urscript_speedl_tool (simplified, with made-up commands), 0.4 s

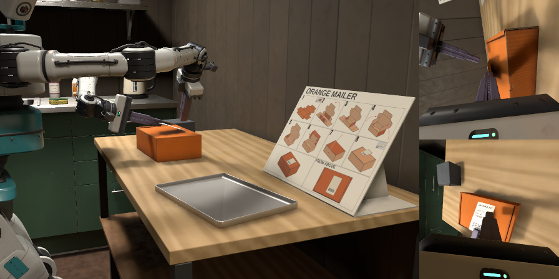R -93 205 1493, -18 87 47, 39 50 -77, 0. L -187 226 1501, 87 27 42, -25 96 -12, 0. Base. Camera 1169, 0 19 98, 100 0 0

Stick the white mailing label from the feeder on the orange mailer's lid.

right: speedl(in_tool([0.008, -0.034, 0.121, 0.00, 0.00, -0.01]), a=5)
right: rq_move(255)
left: speedl(in_tool([0.001, 0.032, -0.001, 0.00, 0.00, 0.00]), a=5)
left: rq_move(255)
set_base([0.000, 0.000, 0.000])
